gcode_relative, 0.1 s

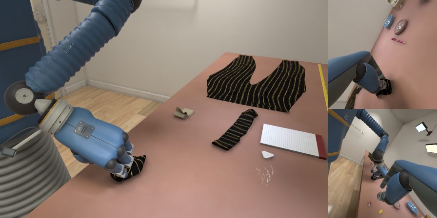R 471 -333 195, 15 40 -91, 30 85 42, 7, tips 26 52 198, 29 98 200, 10 70 120, -18 65 106. L 592 6 45, 6 50 -86, -100 0 -7, 0, tips 27 -60 198, 30 -85 201, 11 -72 101, -18 -69 90. Camera 952 -403 521, -42 78 -46, 88 47 0

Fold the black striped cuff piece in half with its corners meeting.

T2 G91 G1 X-0.1 Y-0.8 Z-0.3
